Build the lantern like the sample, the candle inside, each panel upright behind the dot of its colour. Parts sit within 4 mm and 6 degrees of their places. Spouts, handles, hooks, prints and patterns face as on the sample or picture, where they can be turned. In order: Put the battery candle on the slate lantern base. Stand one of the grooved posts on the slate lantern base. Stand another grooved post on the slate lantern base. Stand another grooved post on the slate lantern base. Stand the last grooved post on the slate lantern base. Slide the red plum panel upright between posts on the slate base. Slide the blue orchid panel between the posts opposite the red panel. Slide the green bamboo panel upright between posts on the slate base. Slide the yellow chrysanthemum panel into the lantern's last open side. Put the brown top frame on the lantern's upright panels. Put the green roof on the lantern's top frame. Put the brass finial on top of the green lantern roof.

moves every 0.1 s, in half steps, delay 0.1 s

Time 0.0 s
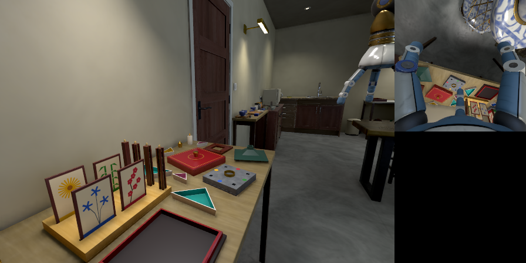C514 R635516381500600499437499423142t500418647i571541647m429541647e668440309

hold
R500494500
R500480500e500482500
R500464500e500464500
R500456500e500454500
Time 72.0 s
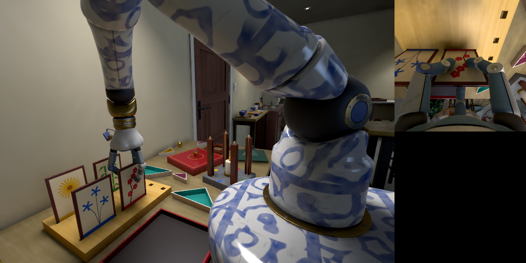C514 R453566371500600500586500551024t500480647i518510646m483510647e487464310

Rt500505500i496498500m504497500
Rt500505500i496498500m505498500
Rt500505500i496498500m505498500
Rt500505500i496498500m505498500
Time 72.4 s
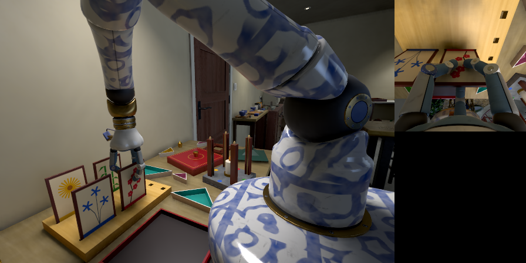C514 R453566371500600500586500551013t500487647i513508647m488507647e487464310

Rt500505500i496497500m505497500
Rt500506500i496497500m500499499
Rt500506499i495497500
Rt500506499i495497500
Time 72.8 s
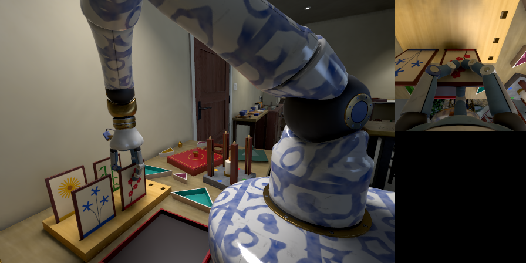C514 R453566371500600500586500551006t500492648i509505647m488508648e487464310

Rt500503499m502498499
Rt500508495i492495494m510493494
Rt500514491i484491488m518488489
Rt500519488i479488483m523486484
R500496500
R500482500t500517490i481489485
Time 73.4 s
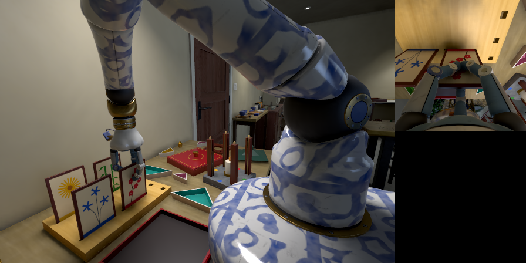C514 R453566371500600500586500551001t500494646i506503646m490507646e487463310

R500462500
R504440502e521476488
R512420506500496500500e530468489
R530408515500488500500
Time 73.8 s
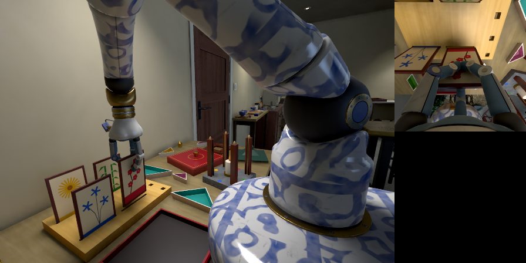C514 R454557372500600500586500551000t500494646i506503646m490507646e490460308

R546406525500480500500
R561414536500472497500
R574426541500464497500
R582434545500460497500
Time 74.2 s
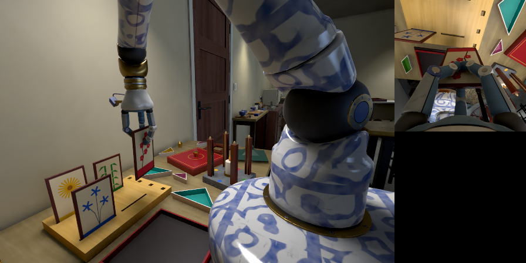C514 R464538377500600500576500565000t500494646i506503646m490507646e500450310

R587440548500458497500
R588446550500458497500e556462529
R591452553502456496500e556466529
R592456552502456496500e558470531
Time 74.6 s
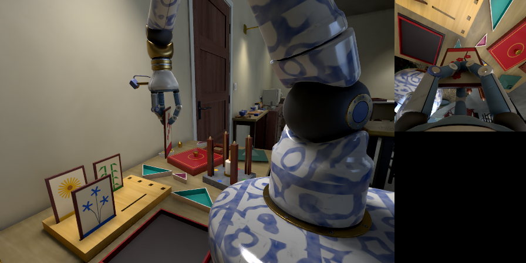C514 R482526387500600500554500584000t500494646i506503646m490507646e513440316

R595460552500458497500e559474532
R596462554500458497500
R595462555500458497500
R594462553502458496500
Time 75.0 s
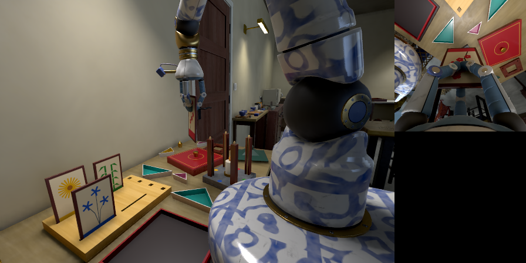C514 R504517399501600501521499598000t500494646i506503646m490507646e529433324

R596464554502458496500
R596468554500458497500
R596472554499458496500
R596482557499464496500
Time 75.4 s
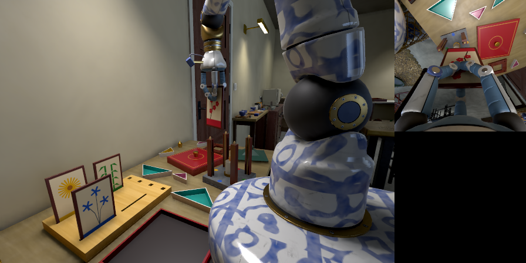C514 R522511409501600502495498600000t500494646i506503646m490507646e535432329

R595494555500470497500
R583520547500480497500
R564540536502488499500
R536542520502494499500
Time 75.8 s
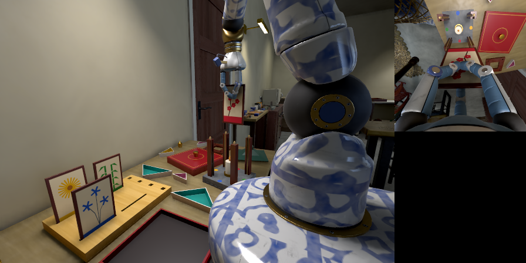C514 R541512420502600502476499597000t500494646i506503646m490507646e533434338

R513530507
R503516500
R500508500
hold
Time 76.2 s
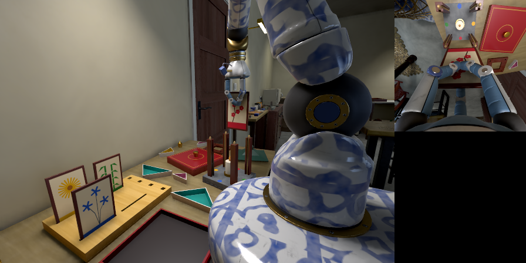C514 R544518421502600503474498597000t500494646i506503646m490507646e531435342

hold
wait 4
R499504498500502497500
R500508497
R500512497499502498500
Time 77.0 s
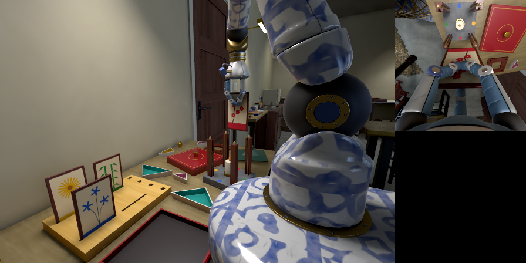C514 R544519421504600503475498597000t500494646i506503646m490507646e531435342

R499514498e488506504
R499518498e488506504
R499518498
R500516500
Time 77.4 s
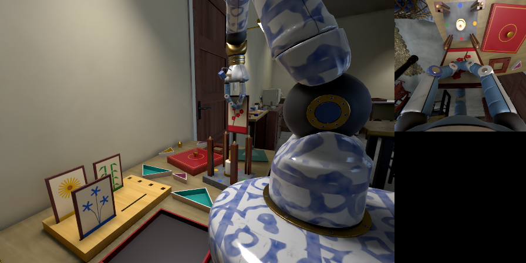C514 R543522421504600502475499597000t500494646i506503646m490507646e529436342

R501512502
R500508500
hold
hold
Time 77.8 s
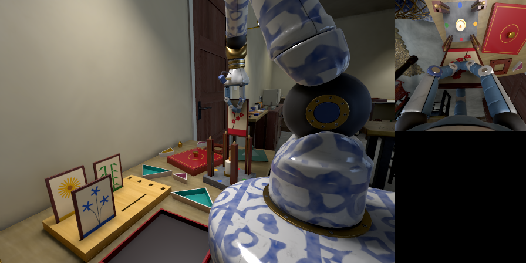C514 R544524421504600502475499597000t500494646i506503646m490507646e528437343

hold
R500506500
R500516500
R500532500
R500546500
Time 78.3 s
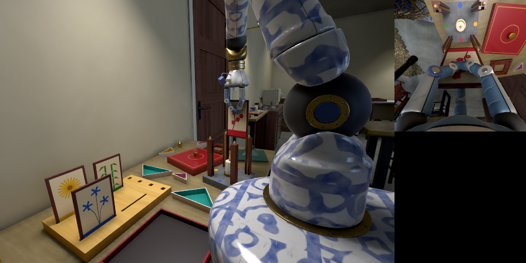C514 R543526421504600502475499597000t500494646i506503646m490507646e528437344

R500556500
R500560500
R500562500
R500562500
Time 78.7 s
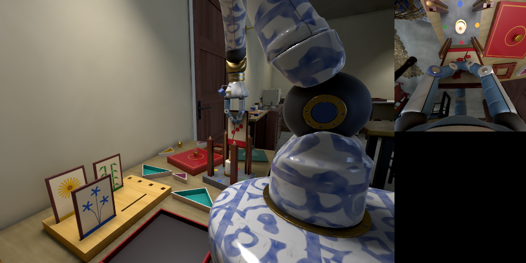C514 R543537421504600502475499597000t500494646i506503646m490507646e525440348

R502562499
R500562500
R500562500e481524531
R500560500
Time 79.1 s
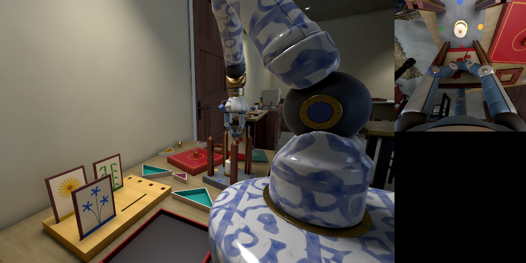C514 R544552421504600502475499597000t500494646i506503646m490507646e521445356

R499546498
R500530497
R500516500
R500508500
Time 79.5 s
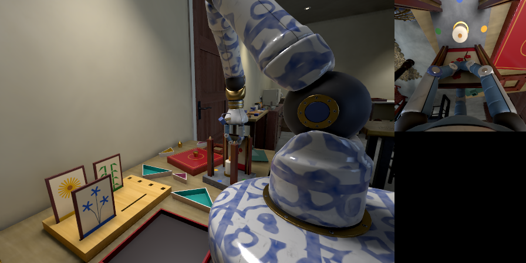C514 R544561421504600502476499597000t500494646i506503646m490507646e519448359

hold
R500502500
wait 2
Rt500513493i485492490m516489490
Rt500504498i495497497m506496497
Rt500499500i501500500m499500500
Rt500499500i501501500m499501500
Rt500498500i501501500m499501500
Rt500498500i502501500m499501500
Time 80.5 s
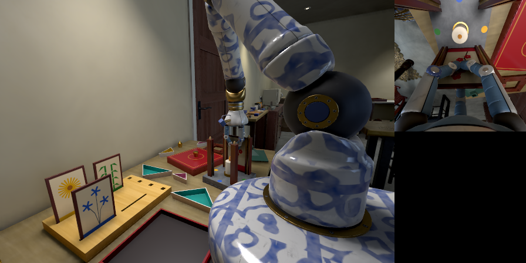C514 R543562421504600502475499597005t500492647i508504646m488509647e519448360

Rt500493500i505503500m495502500
Rt500486499i511507500m489505499
Rt500484500i513508501m487506500
Rt500489500m492504500
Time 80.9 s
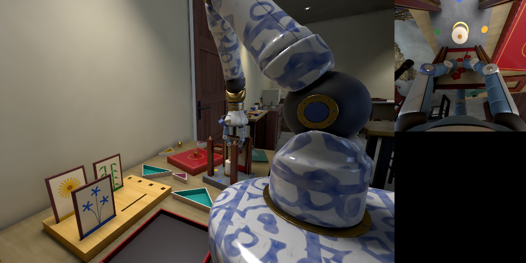C514 R544562421504600502475499597027t500479646i517509646m479513646e519448360

Rm497501500
Rm501499500
hold
hold
R500482500
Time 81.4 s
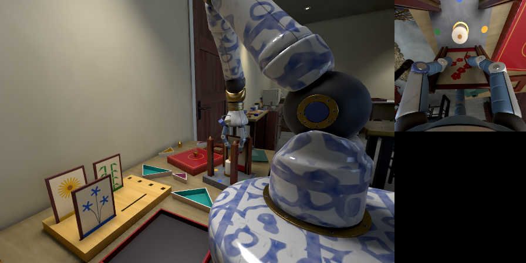C514 R544562421504600502475499597036t500474646i522513647m477514646e519448360

R500464500
R500442500
R493428495
R473426478500494500500
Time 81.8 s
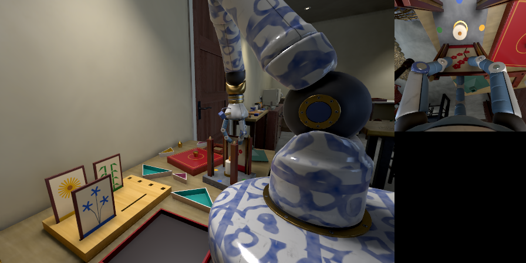C514 R543551420504600503475498597036t500474646i522513647m477513646e522444354

R449438461500488500500
R428460448497476500500
R417480441497466500500e510478439
R415492438497458500500
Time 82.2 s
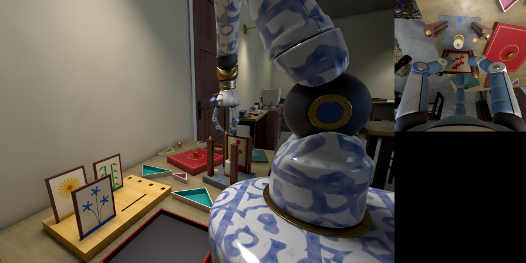C514 R532542412504600503463499593036t500474646i522513647m477513646e525438343

R415498438497452500500
R415500438494448499500
R413500436494448499500
R413500436496448501500
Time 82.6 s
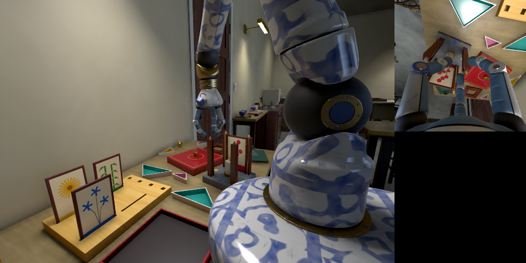C514 R512542397504600502430501571036t500474646i522513647m477513646e528434331

R413500436497448502500
R415502438497448502500
R415502438498446501500
R415500438497448500500
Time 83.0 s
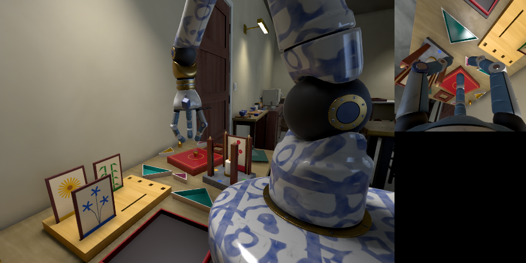C514 R496542386503600501410502544036t500474646i522513647m477513646e529433328

R415500438496448501500
R413500436497448502500e472508481
R413500436497448502500
R413500436498448501500
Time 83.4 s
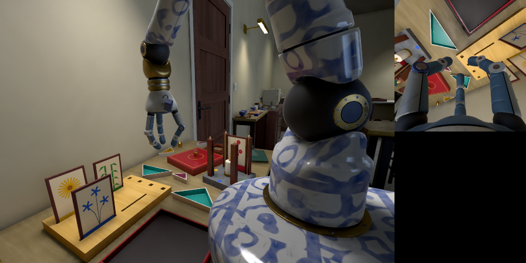C514 R478542372502600501400502507036t500474646i522513647m477513646e525434324

R415502438497448502500
R415502438497448502500
R415502438498452501500
R415506438500458503500
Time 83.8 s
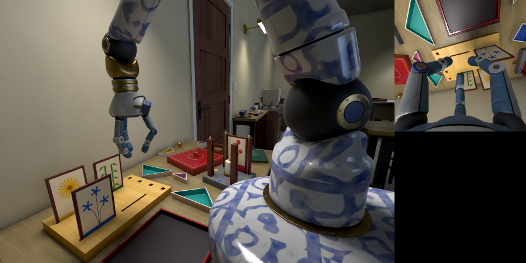C514 R460542359502600500405502470036t500474646i522513647m477513646e518437321

R419514439500468503500
R429530449498478501500
R442542459498488501500
R466538476
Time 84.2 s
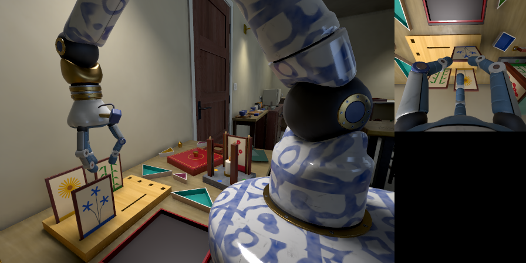C514 R443547347502600500414502450036t500474646i522513647m477513646e508443318

R487526490500498503500e484512492
R500514500e493506495
R501508502
hold
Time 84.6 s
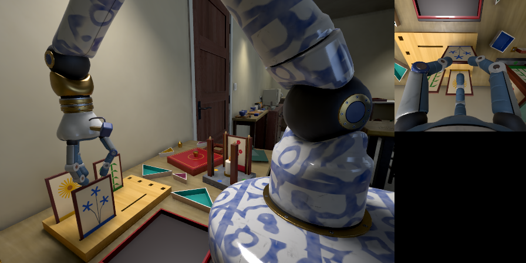C514 R440552345501600500414501449036t500474646i522513647m477513646e503447317

hold
hold
R500514500
R501530502
R501550502
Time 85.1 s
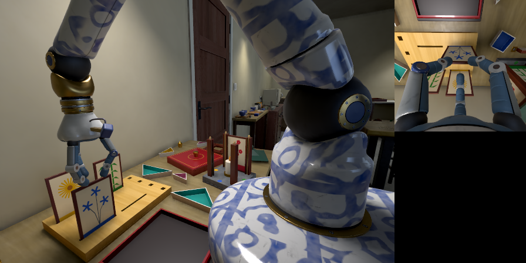C514 R440553345500600500414500449036t500474646i522513647m477513646e503447317

R501560502
R500552500
R500534500
R500518500
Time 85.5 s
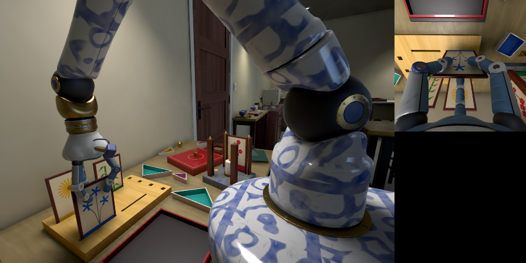C514 R440565345501600500414501449036t500474646i522513647m477513646e497452318

R500510500
hold
hold
hold
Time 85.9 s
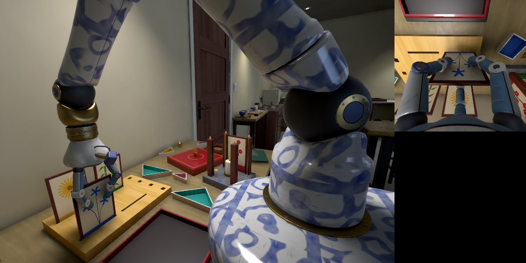C514 R441566345500600500414500449036t500474646i522513647m477513646e496452318

Rt500505500i495497499m504498500
hold
Rt500505500i495497500m504498500
Rt500505500i496498500m504497500
Rt500505500i496498500m504497500
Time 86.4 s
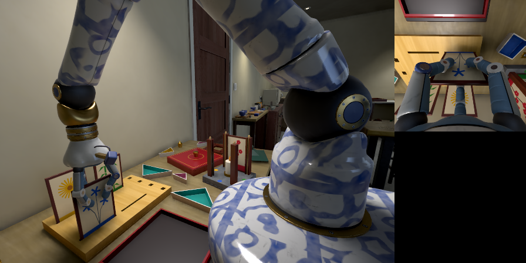C514 R441566345500600500414500449027t500479646i518510646m481512646e496452318

Rt500505500i495498500m504497500
Rt500505500i496498500m504498500
Rt500505500i496498500m504498500
Rt500505500i496497500m504498500
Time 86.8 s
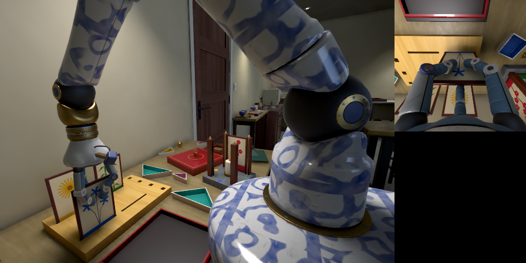C514 R440566345500600500414500449014t500486647i513508647m486508647e496452318

Rt500505500i496497500m504497500
Rt500505500i495497500m504497500
Rt500500499i495497500m500500499
Rt500499499i494497499m500500499
